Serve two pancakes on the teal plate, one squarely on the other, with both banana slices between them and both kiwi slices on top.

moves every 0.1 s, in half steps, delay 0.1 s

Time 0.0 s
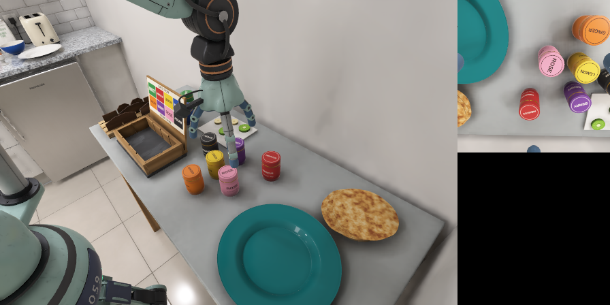C541 R488585359499600500479500598142t500418647i571541647m429541647e423482318

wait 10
B502501505
B506502519
B511504537
B516506552
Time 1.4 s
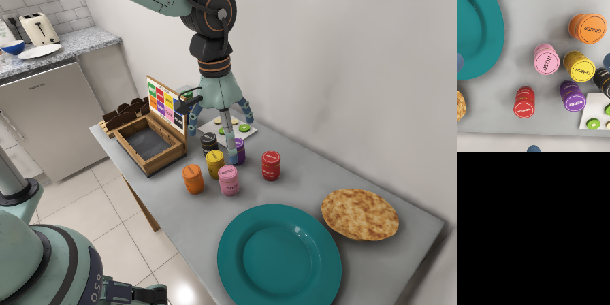C541 R487585363499600500476500597142t500418647i571541647m429541647e424482320

B519507561
B520507564
B519507561
B515506551
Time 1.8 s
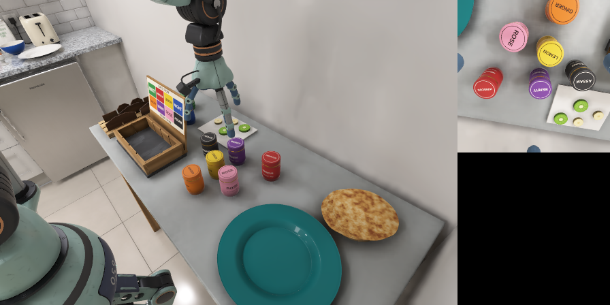C541 R481585387499600500456500590142t500418647i571541647m429541647e428482332

B511505537
B506502520
hold
hold
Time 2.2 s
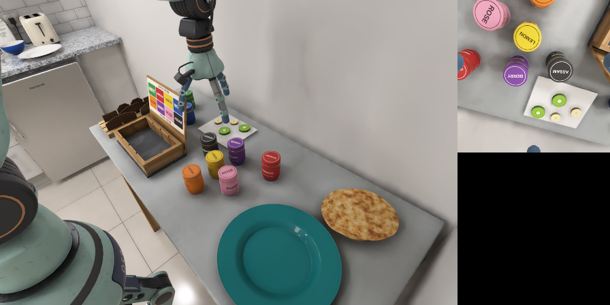C541 R478585396499600500450500587142t500418647i571541647m429541647e428482337

hold
hold
hold
hold
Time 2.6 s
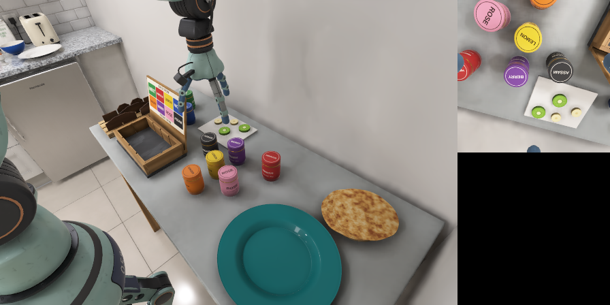C541 R478585395499600500450500587142t500418647i571541647m429541647e428482336

hold
R517506489t500507500i494497500m506497500
R535514476t500512500i490494500m510494500
R552522465500502500500t500511500i490494500m510494500
R562526458t500509499i491495499m509495499
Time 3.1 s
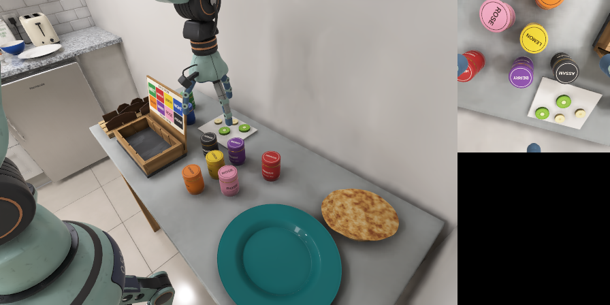C541 R483587392499600500450499587130t500427647i563536647m437536647e431484336

R567528453500502500500t500506500i491495500m509495500
R568528455499504499500t500505500i490495500m510495500
R569528453t500505500i490494500m510494500
R568528455t500507500i490494500m510494500
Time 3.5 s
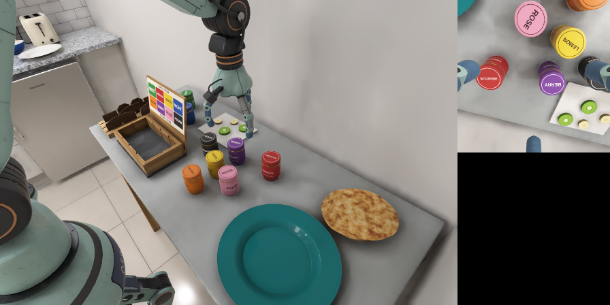C541 R497593382499600500452500588108t500435647i552530647m448530647e440487336

R567528453500502500500t500508500i490494500m510494500
R567528453t500508500i490494499m510494499
R567528453500502497500t500508500i490494496m510494496
R567528453500504497500t500508500i490494491m510494491
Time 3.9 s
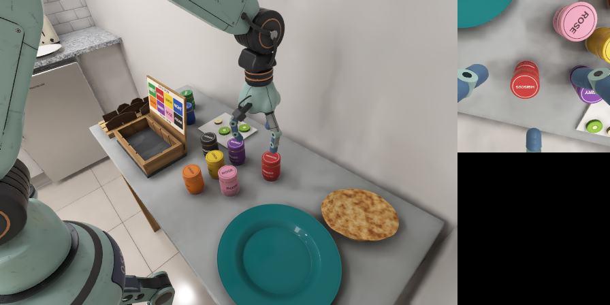C541 R512599372499600500453499588084t500444647i540523646m460523646e449493335

R567528456t500509500i488493487m512493487
R568528455499502499500t500510498i490494490m510494490
R568528452499502499500t500512492i496498494m504498494
R568528452t500512489i497498498m503498498
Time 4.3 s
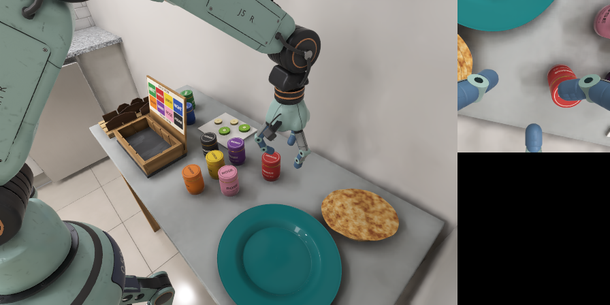C541 R525605363499600500455500589058t500454646i528516635m472516635e457498334

R567528453500502500500t500512488i498499499m502499499
R568530455t500510495i497498499m503498499
R568530455500504497500t500507501i489494495m511494495
R567530456t500497503i499500500m501500500
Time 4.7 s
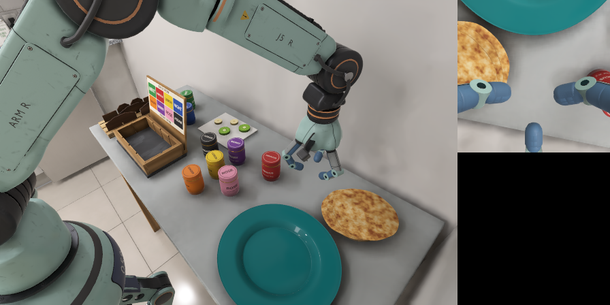C541 R542612352499600500456499590041t500470634i524514632m476514632e470511330

R567532453t500499497
R565536455499502499500t500500496
R561540459499504499500t500503496
R555542462t500503498i494496497m506496497
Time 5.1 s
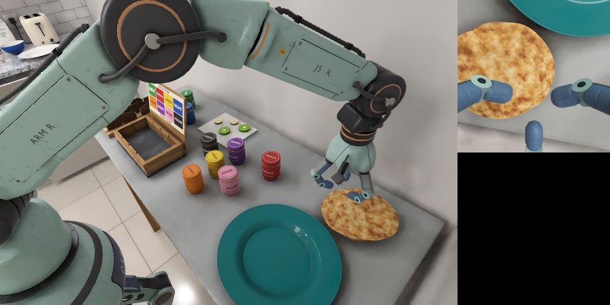C541 R556619342500600500458500591040t500470633i523514632m477514632e479525326

R538538473t500510495i486492492m514492492
R521532484501502499500t500500501i501500501m499500501
R508518494i506503503m494503503
Rt500495503
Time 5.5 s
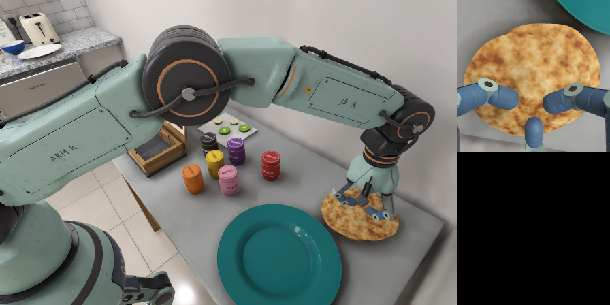C541 R563626337500600500459500591023t500477630i515509628m485509628e483533324

hold
hold
R500502503
R501506504
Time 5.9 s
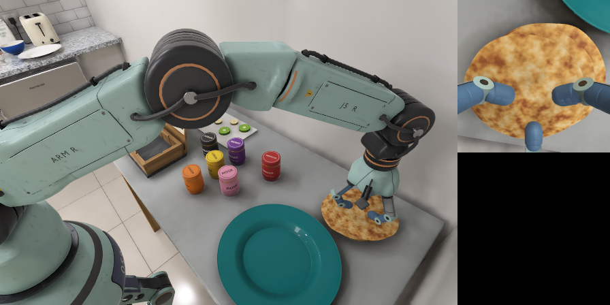C541 R564627337500600500460500591040t500472633i524514633m476514633e484533324

R501510504
R503510503
R501510501
R500510503
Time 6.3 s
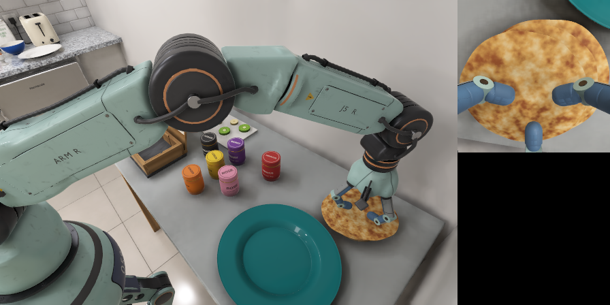C541 R564629338500600500460500591040t500472633i524514633m476514633e484535324

R500510503
R501510501
R500510500
R500510500
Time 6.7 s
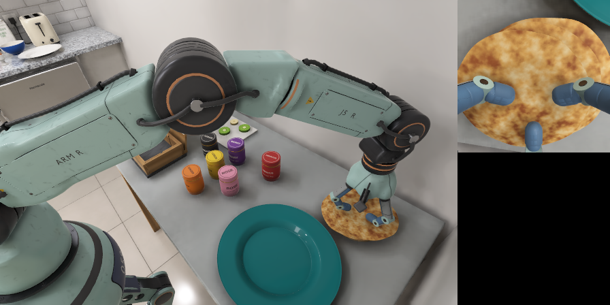C541 R564631338500600500460500591040t500472633i524514633m476514633e485537324

R500510500
R500510500
R500508500
hold
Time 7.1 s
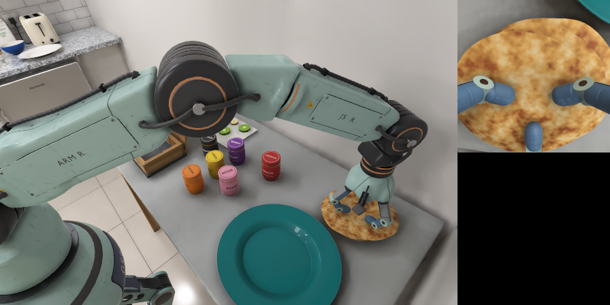C541 R564633338500600500460500591040t500472633i524514633m476514633e485538324

R500500500
hold
hold
Rt500500499
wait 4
R500502500i501501500
R497502500
R493502501
R490502504t500500501
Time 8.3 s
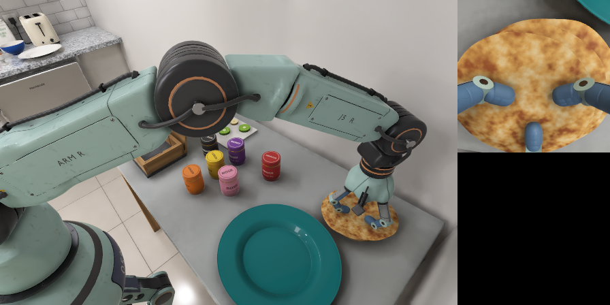C541 R564633338500600500460500591040t500472632i524514632m476514633e485538325

R490502504
R490502504m500501500
R490502504i501500501
hold
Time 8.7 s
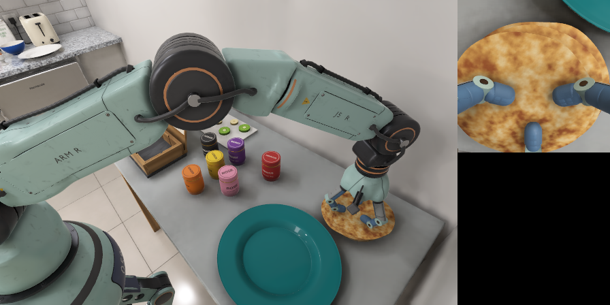C541 R562634339500600500460500592040t500472633i524514632m476513632e484535325

hold
hold
R500502500500496500500
R500502500500482500500
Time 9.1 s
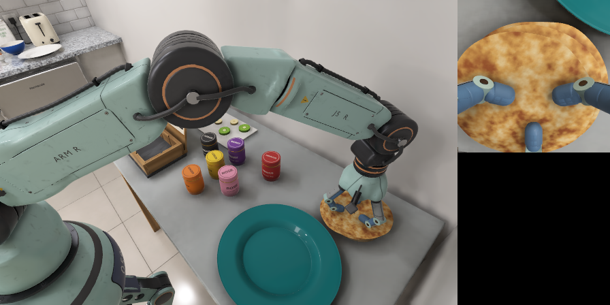C541 R561634339500600500459500591040t500472633i524514632m476514632e484534325

R500502500500468500500t500501500m500501501
R500502500500464500500i501501502
R501502499500462500500
R501502499499462501500
